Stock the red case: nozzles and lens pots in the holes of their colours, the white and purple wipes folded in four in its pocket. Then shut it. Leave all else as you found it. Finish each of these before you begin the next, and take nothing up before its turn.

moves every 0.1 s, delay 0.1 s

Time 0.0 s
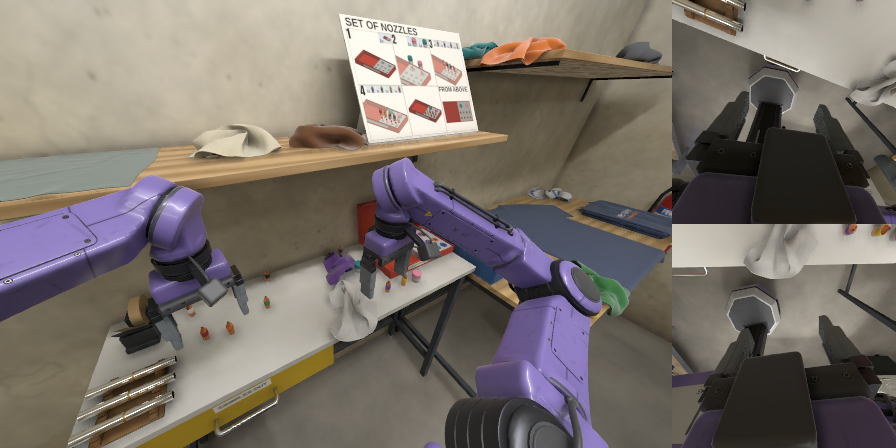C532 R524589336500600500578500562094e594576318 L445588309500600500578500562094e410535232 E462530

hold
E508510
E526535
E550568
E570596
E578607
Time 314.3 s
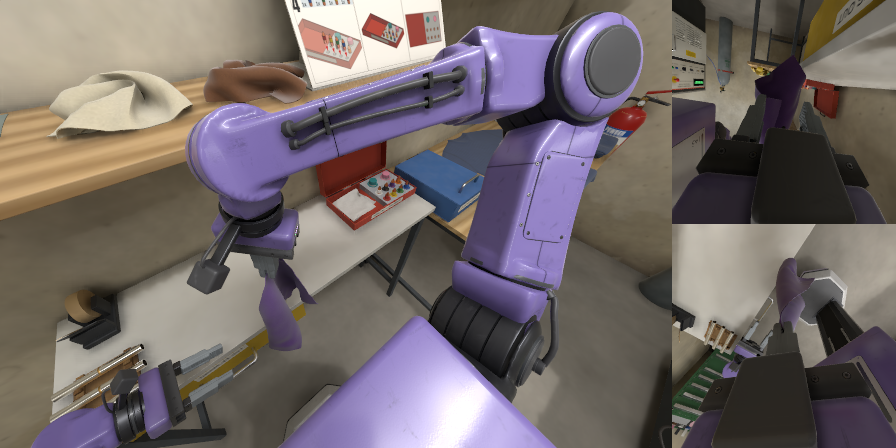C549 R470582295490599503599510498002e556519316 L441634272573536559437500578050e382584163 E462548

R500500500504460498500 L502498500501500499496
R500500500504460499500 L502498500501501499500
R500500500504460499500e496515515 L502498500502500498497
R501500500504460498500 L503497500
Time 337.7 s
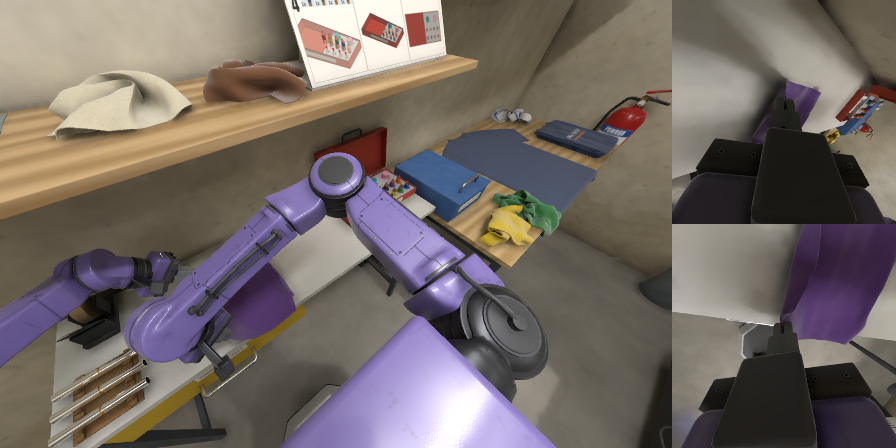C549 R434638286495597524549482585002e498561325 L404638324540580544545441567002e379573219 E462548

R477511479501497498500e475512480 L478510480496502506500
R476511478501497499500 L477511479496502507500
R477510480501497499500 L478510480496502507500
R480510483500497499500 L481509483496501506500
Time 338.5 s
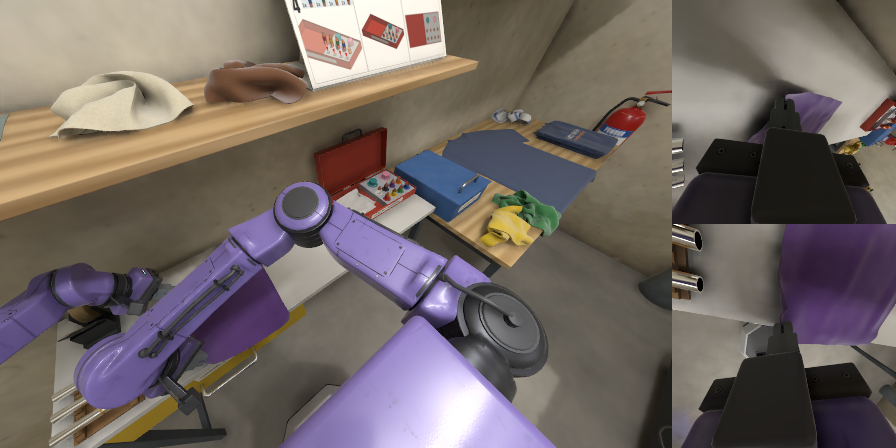C549 R421644275497597525544479588002e486567313 L391644313531588537553452570002e378571213 E462548

R500500500
hold
hold
R500500500
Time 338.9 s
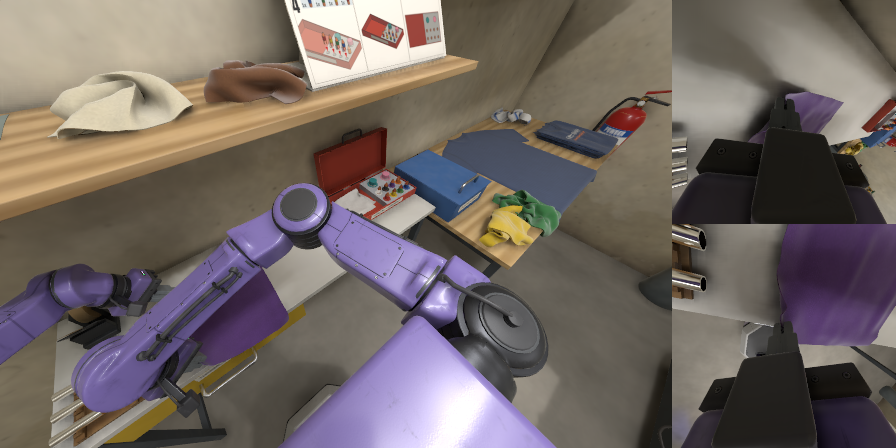C549 R421644274496597525543479588002e485568312 L391644313531588536553453570002e377571213 E462548

hold
hold
R498500500500501500500e500504500 L497500500499501501500
R496500499499502500500 L493500500498501503500
R493501498499503500500 L488501499497501505500
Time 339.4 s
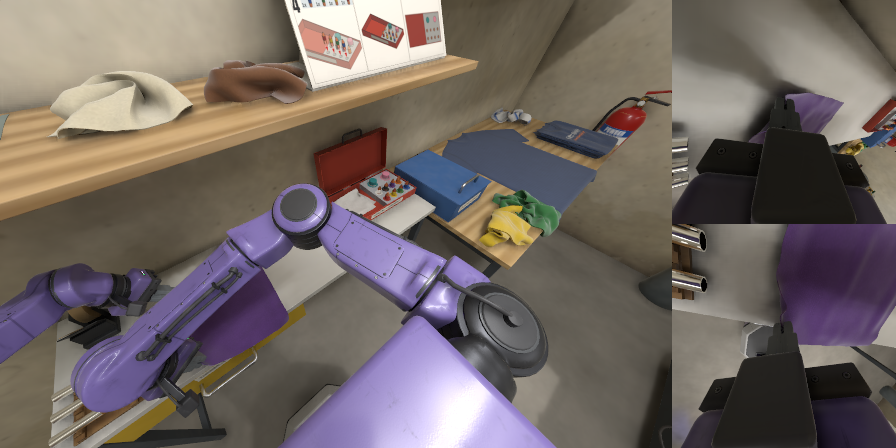C549 R420644274496597525544479587002e485568312 L390644313530588536554453570002e378571213 E462548

R491501498498504501500 L486501499497501507500
R491501498498505501500 L485501499497502507500
R492501498498504501500 L485500499497502507500
R494500498499503501500 L488500499497501506500
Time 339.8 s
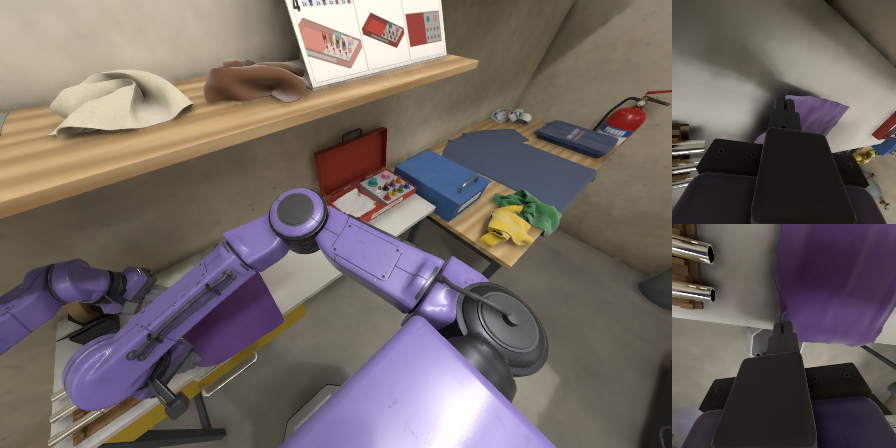C549 R418644274497597523549482585002e484569311 L385644313524592532558460571002e378569215 E462548

R496500499499503501500 L492500500498501505500
R501497501498505502500 L499497502497501505500
R506494504496507503500 L505494505497501507500
R511491508494510504500e515496520 L511490509495501510500
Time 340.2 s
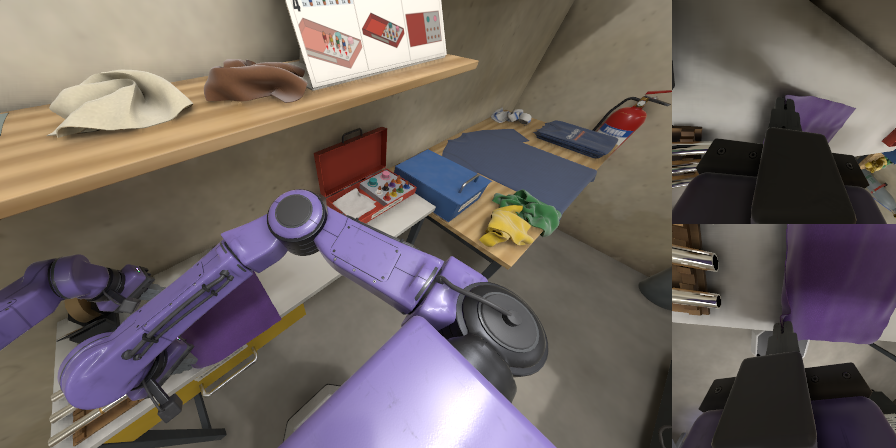C549 R417644273497598521553484583002e483569310 L383644313519594529562466571002e379568217 E462548

R515489510493513505500e520494524 L515489512494502513500
R518489512493515505500e523495526 L518489514494502513500
R520490514493515505500e525491525 L520491515496502511500
R521493515494515504500e526492524 L522493516497502509500
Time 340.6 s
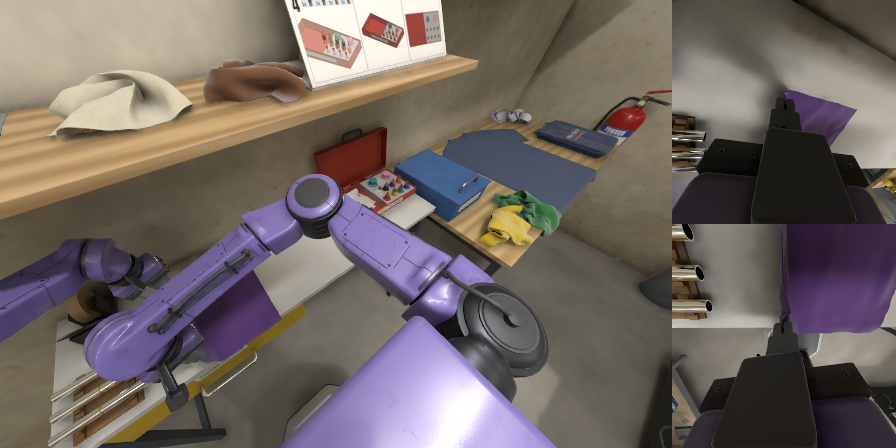C549 R422640277493599514566494575002e489567318 L388641317505597522567480572002e383562224 E462548

R522495515495514504500e526492522 L523495517498502507500
R522496515495514504500e528495522 L523495518498502507500
R522496516495514504500e529495521 L523496518498502507500
R523498516495514504500e530498520 L523497517498503507500
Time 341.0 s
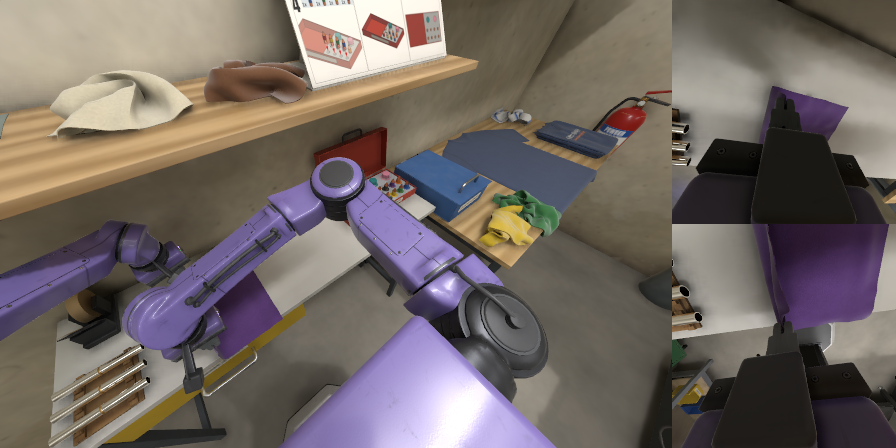C549 R429638282489599509578503562002e499564326 L396639323497598519570489570002e388558232 E462548

R522499516496514504500e528498517 L522499517498502507500
R522502516496514504500e530501517 L523501517498502507500
R522504516497514504500 L522503517498502507500
R523506516497513505500 L523506517498502507500
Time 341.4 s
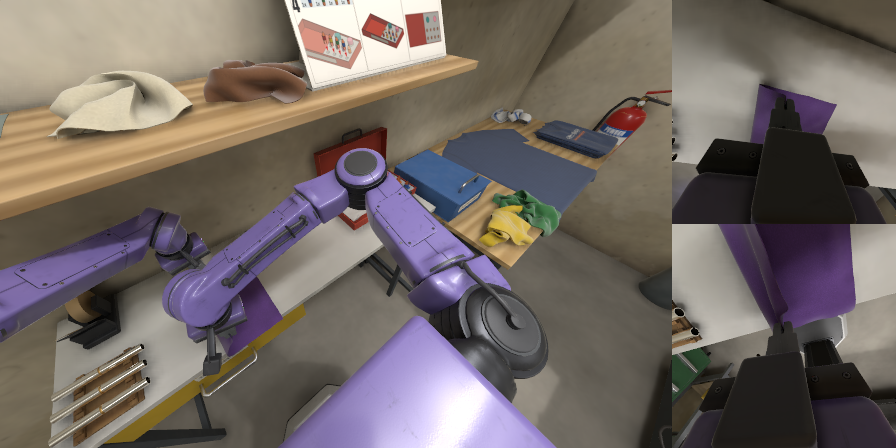C549 R437638288485599505587511547002e509564333 L404638329489598516573497569002e396557241 E462548

R522507516497513505500 L522507517498502507500
R520506515497512505500 L521507515498502507500
R518506513497512504500e528506510 L518506514498502507500
R514505510498509503500 L514505511499501505500
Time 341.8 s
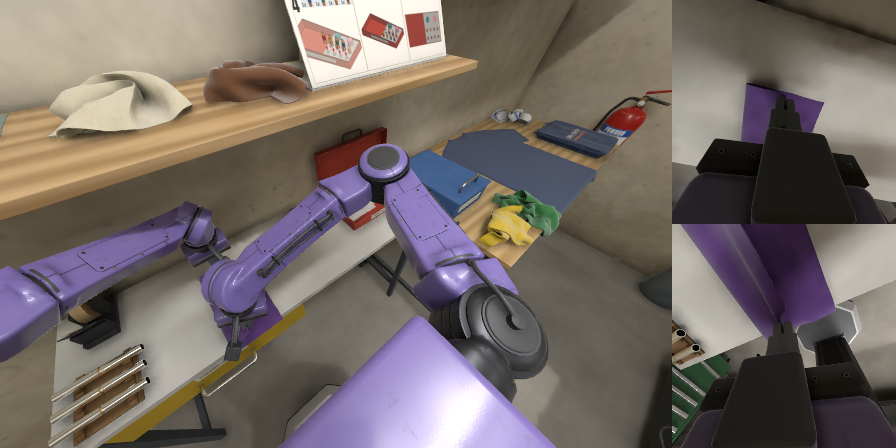C549 R445641294480598505593518533002e520564338 L412641335481597514574505567002e404559249 E462548

R510504507499507502500 L510503508499501504500
R505502504 L505502504
R502501501
hold
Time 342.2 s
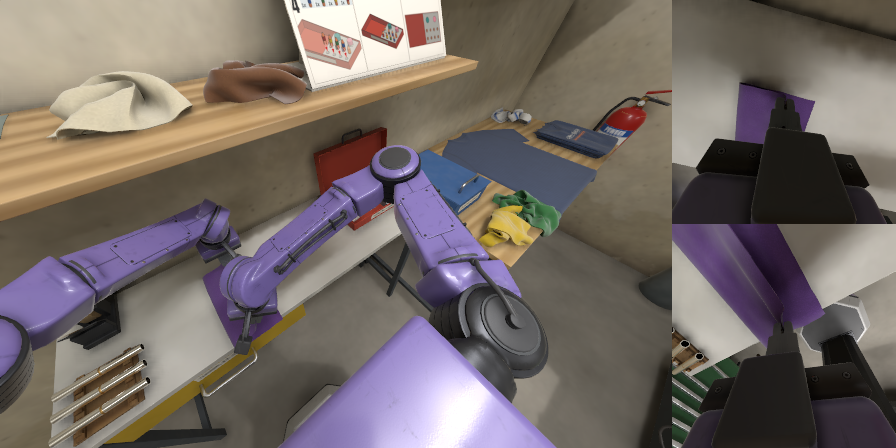C549 R448642297477597505595521525002e526566340 L415642338477597513575509566002e410560254 E462548

hold
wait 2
R502501501499501500500 L502501501
R504503503499503501500 L504503503499500501500
R507505504498504501500 L507505505498501502500
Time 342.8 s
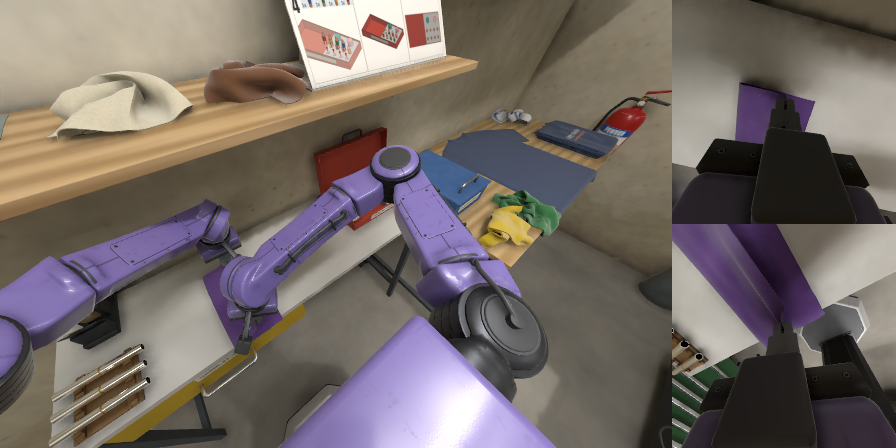C549 R448642297478597505595520525002e527566340 L415642338477596513575509566002e410560254 E462548

R509507505498505502500 L509506507497501503500
R510507506497506502500 L510507508497502504500
R510508506498506502500 L510508508497502504500
R509509506497507501500 L509508507497502504500
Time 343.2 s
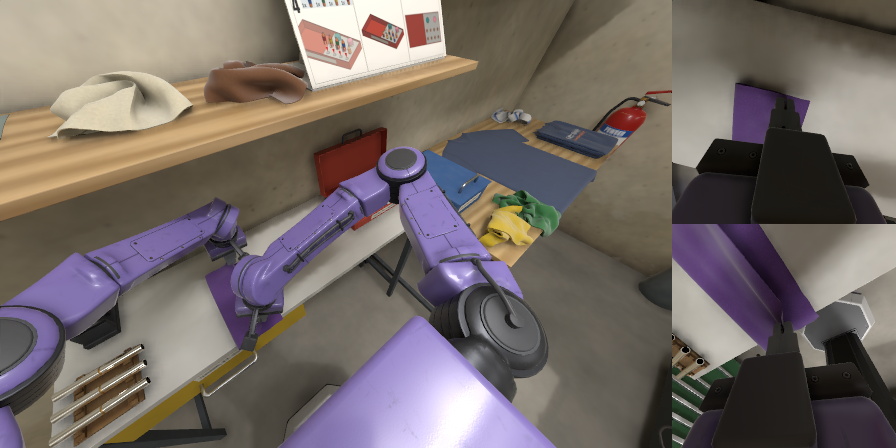C549 R451645298476597504595523519002e531567341 L418645340475596510575513565002e415563257 E462548

R508510505497506501500 L508509506497501503500
R507511504497506501500 L507510505497501503500
R506510503498505501500e510509502 L506509504497501503500
R505509502498504501500 L504507503497501502500
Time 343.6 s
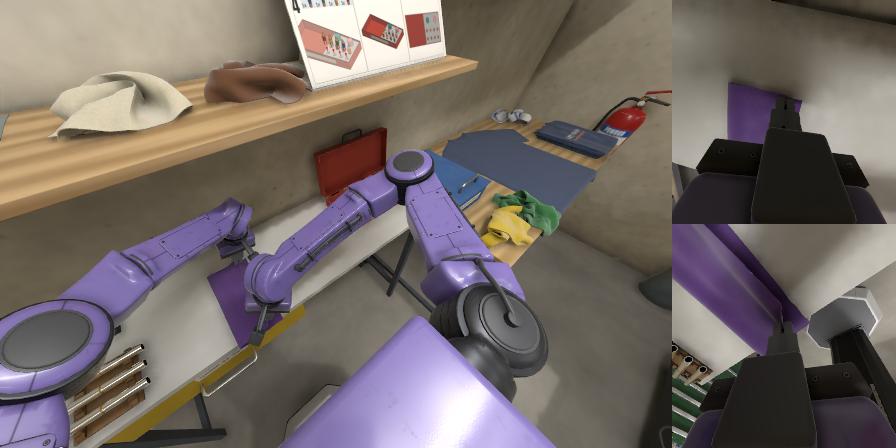C549 R454648300475597502596525511002e535569342 L421648342471595506575519563002e422568261 E462548

R503506502 L503505502498501502500
hold
hold
hold
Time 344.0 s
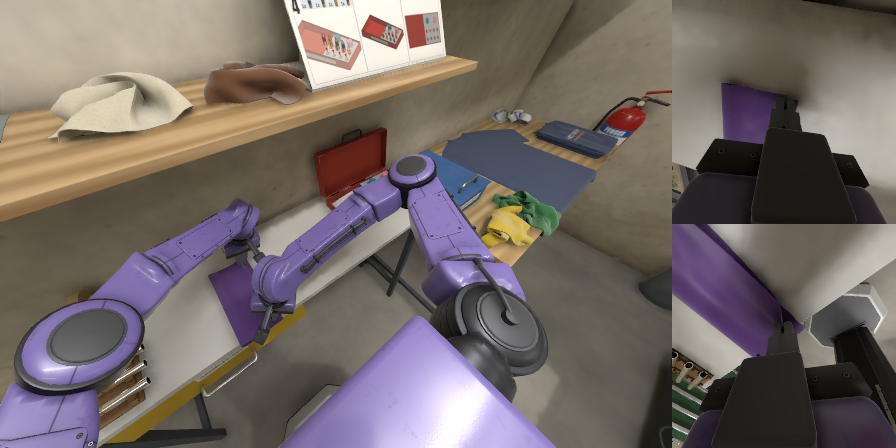C549 R455651301474597501596526507002e537572342 L422650343469595504576522561002e427571262 E462548

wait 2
R500501500 L500502500
R500502500 L500503500
R500503500
R500501500
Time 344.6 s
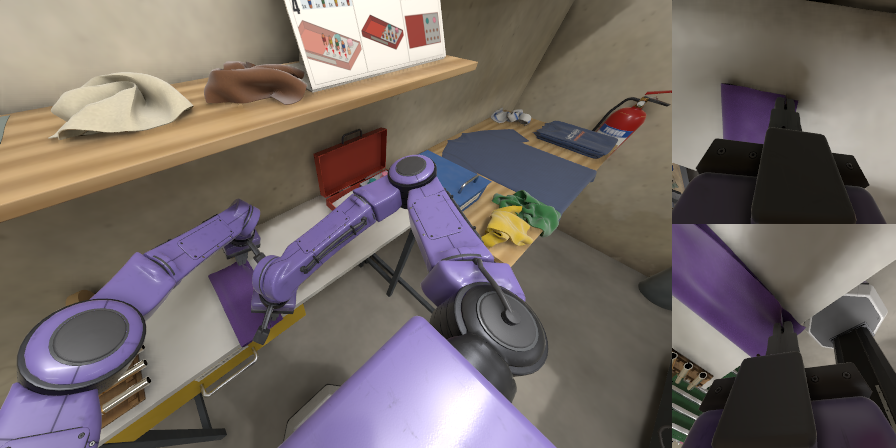C549 R455651301474597502596526507002e537572342 L422651343469595504576523561002e427571263 E462548

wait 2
R500501500 L500502500
hold
R500501499
R501500498 L501502499
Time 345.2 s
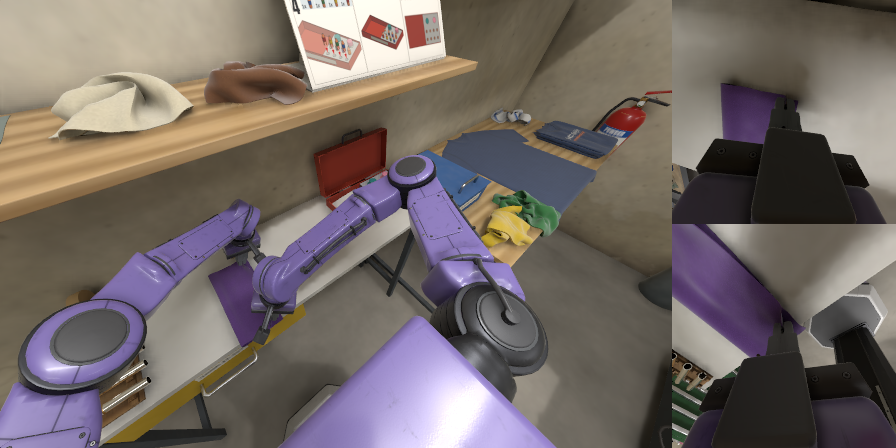C549 R455652301474597502596526507002e537572342 L422651343468595504576523561002e427571263 E462548

R502501497 L502502498
R502501497 L502502497
R502501497 L502502497
R502501497 L502502497
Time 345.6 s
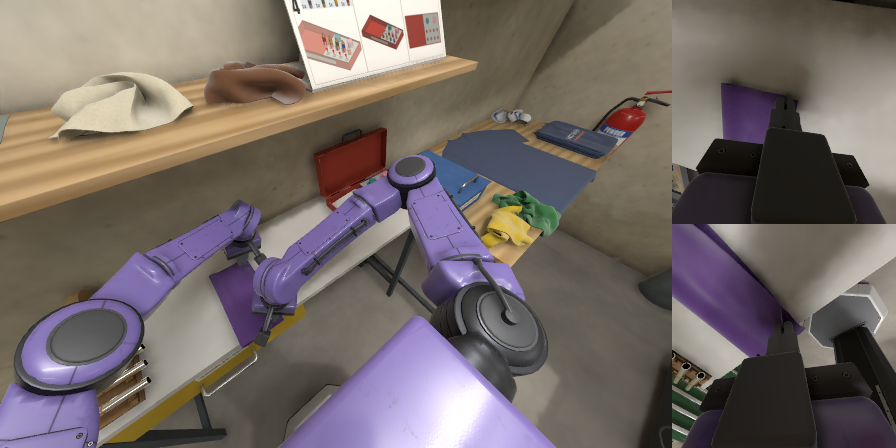C549 R456652301474597502596526507002e537572342 L423651343468595504576523561002e426571262 E462548

hold
hold
L500502499
hold
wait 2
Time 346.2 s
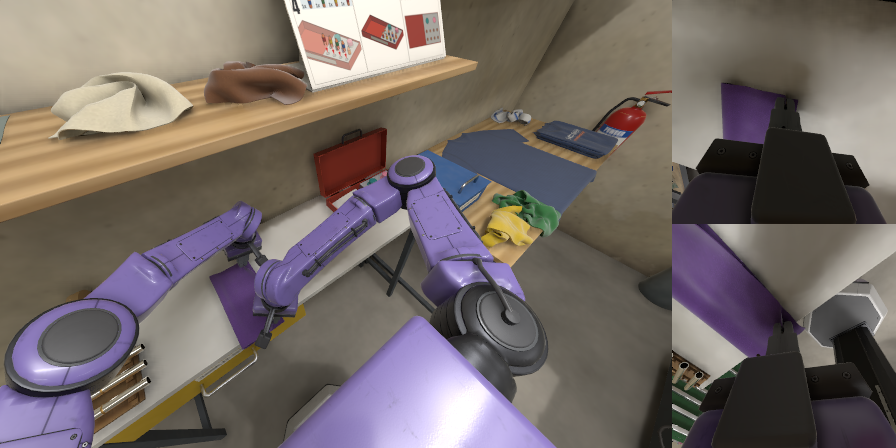C549 R456652300474597502596526507002e537572342 L423651342468595504576523561002e425570262 E462548

R500498500 L500500500
R501496500500501500515 L500498500500500499514
R503495500500501500511 L502497502500500499509
R506496500500500500509 L503497503500500500506
R508497500 L506497504
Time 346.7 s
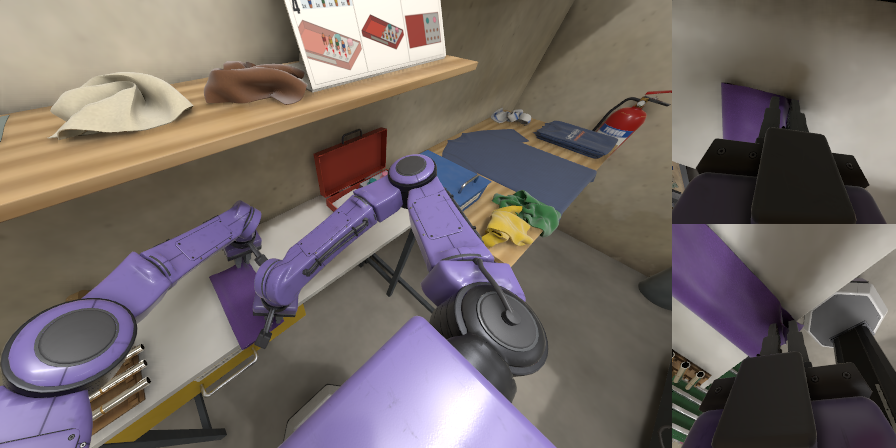C549 R457651300474597502596526506013e538572342 L424650342469595504576522561011e425570262 E462548

R509497500 L506497504
R507494500 L505494504
R504491500 L503492502500500499503
R501487500499497498500 L499488500501499498500
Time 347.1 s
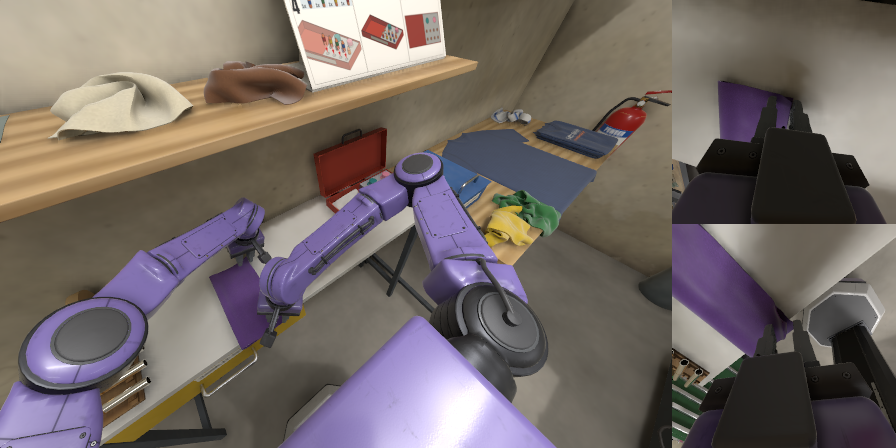C549 R459650300474596501596526507027e541571342 L426649343469595504576523561022e428570263 E462548

R500484499499493496503e499492499 L497486497502498497505
R498481497499487493500e496491500 L495483494504497495500
R497480496499483492500 L494480491506496493500
R496484496502481493500 L492482489505494493500
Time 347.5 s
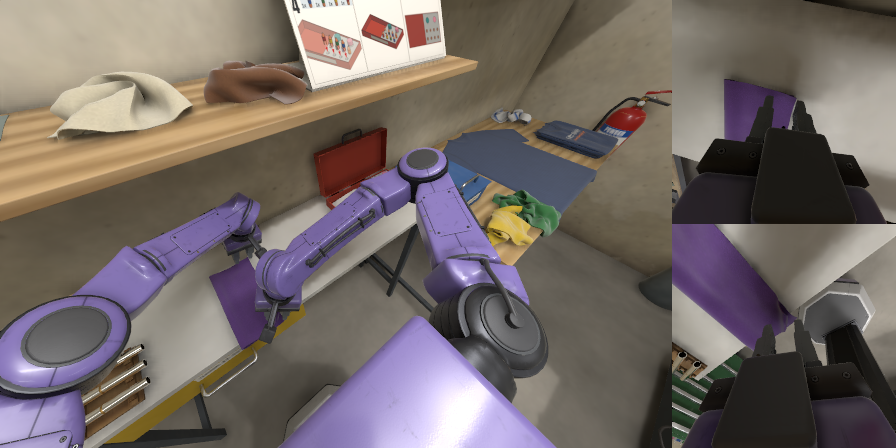C549 R460644299478597499597522514030e541568342 L425644343472596505575519563030e424566261 E462548

R497490496504480495500 L490486488504493493500
R498495496507480497500 L490491488503491493500
R498497497507480498500 L489493489503491493500
R497498497507480498500e486500498 L488494489503490493500
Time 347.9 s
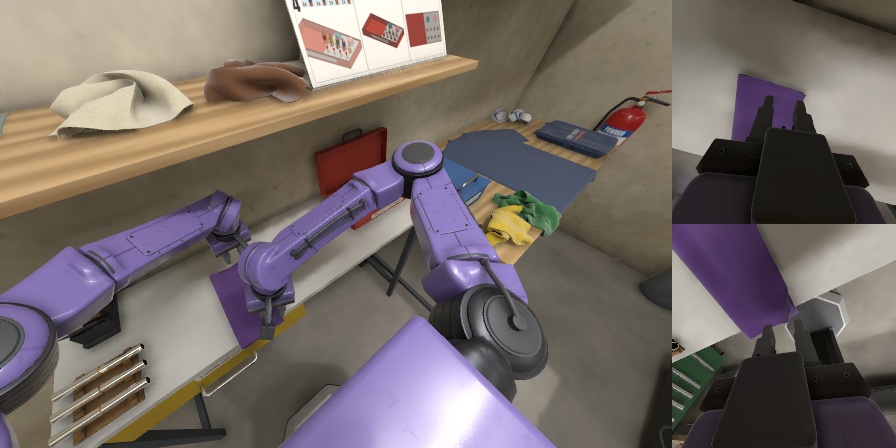C549 R459639298485599498592515537030e536564341 L422638339479597510571508570030e414559256 E462548

R496499497507480497500 L487494488502491493500
R496499496507480497500 L486494488502491493500
R496500496508480498500 L487495488502491493500
R497499495508480498500 L487494488503490493500
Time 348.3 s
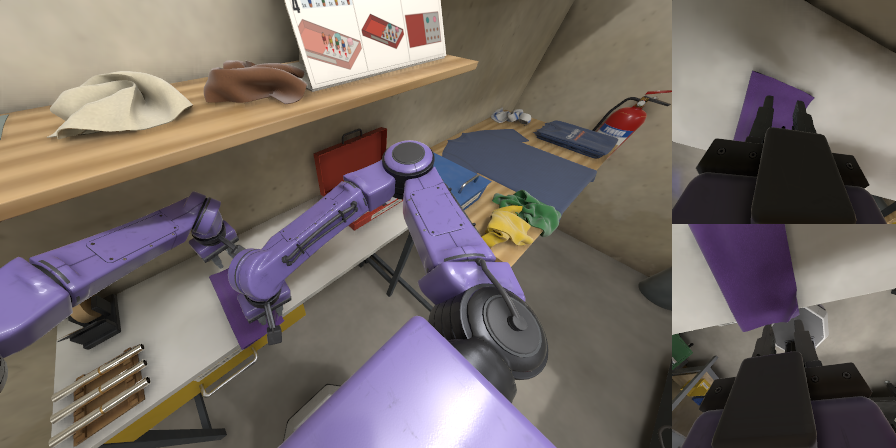C549 R457639297488599504580508560030e531564341 L418637335486598511563500578030e406558251 E462548

R497500495508480498500e488500498 L488494488503490494500
R497500495507480497500 L487494488503491494500
R497501496507480497500 L487494488502491494500
R497500496507480497500 L487494488502491493500
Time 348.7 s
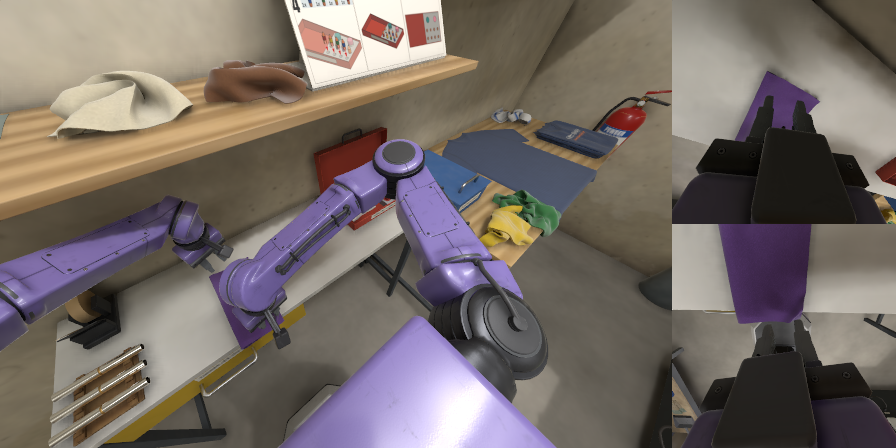C549 R456639295488599510562499578030e527563340 L413634330493599514553492585030e399556244 E462548

R497501496508481497500 L488495488502491493500
R497501496510482496500e483498495 L488496488502491493500
R498501496511483496500 L488496488501491494500
R498502497512483495500 L487497487500491494500
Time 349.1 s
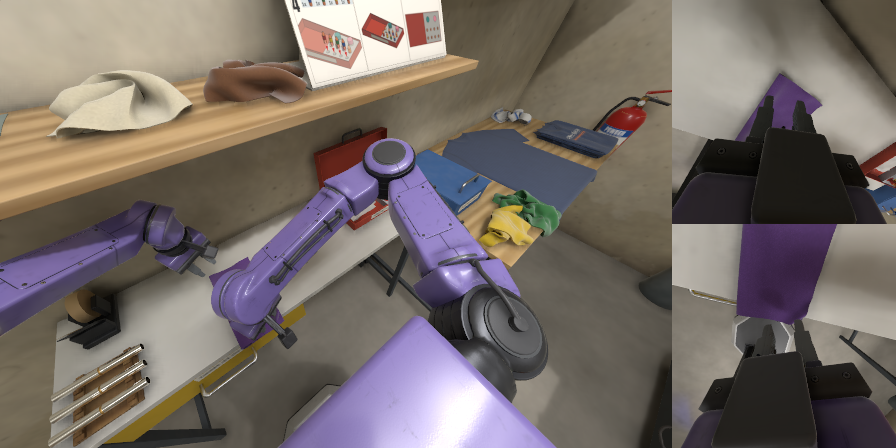C549 R455639294489598517542489590030e521561338 L409632326499599516542486590030e393556238 E462548

R498502497513483495500 L488498487500492494500
R498502497513483494500 L488498487500492494500
R498502496513483495500e478495489 L488498487500492494500
R499502496512483495500e481497490 L488498487500492494500
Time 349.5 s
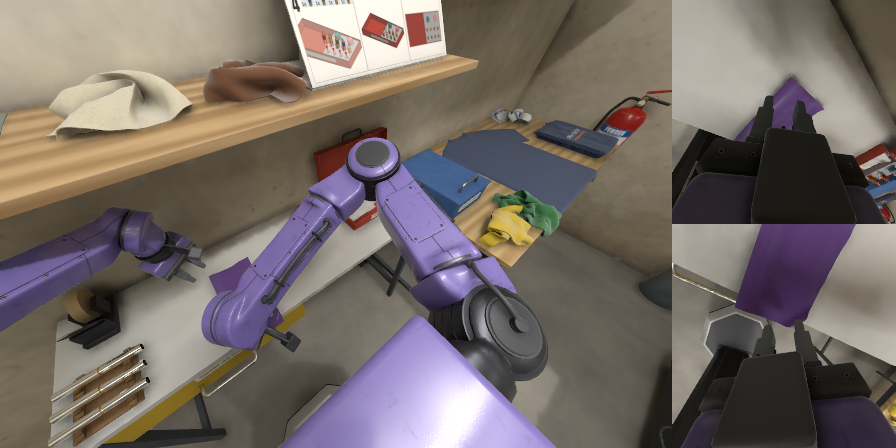C549 R454640293490595530521472594030e514559334 L404631321505598517531482593030e389556232 E462548

R499503496512483495500e481497489 L488498488500492494500
R499503497512484494500e481498489 L488498488500492494500
R499503498513484494500 L488498488499492494500
R499503498513484494500 L488498487500492494500
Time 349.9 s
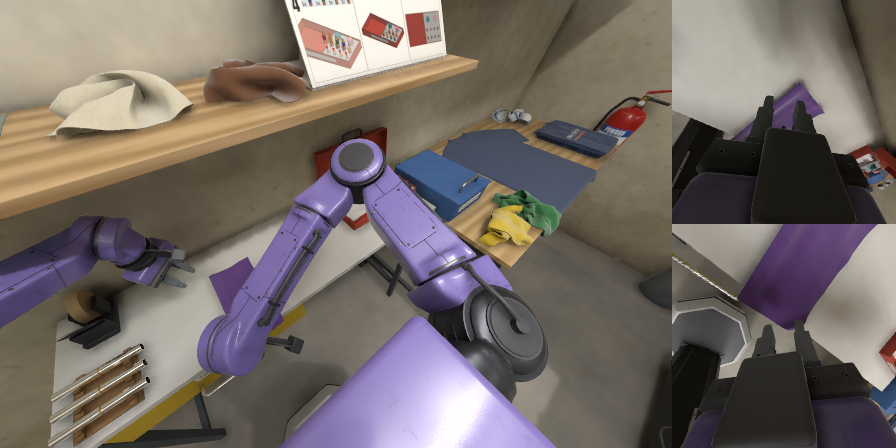C549 R454641292488590542499458591030e507558330 L400631317511598518520480596030e385557226 E462548

R499503498513483495506 L488498488500492495509
R498504497513484498500 L489498488500492495500
R498506497513484502500e485501489 L490499490499493495511
R498507496513484505500e486504490 L491499490498493495500
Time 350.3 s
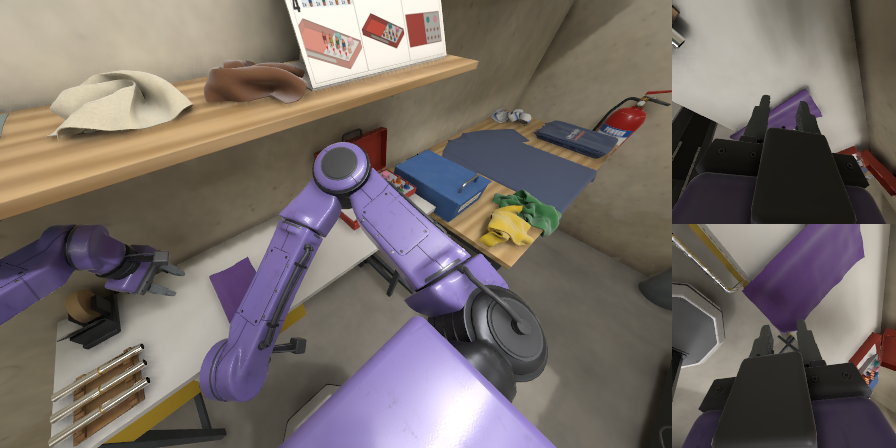C549 R453642291484583553478444580036e500557326 L396630313515597519509479597039e382558220 E462548

R499509497513484506500 L491500491498494495511
R499509498513485507500 L492500491498494495500
R499509498513485507504 L491500491499494495509
R499508498512486506500 L492500491499494495500
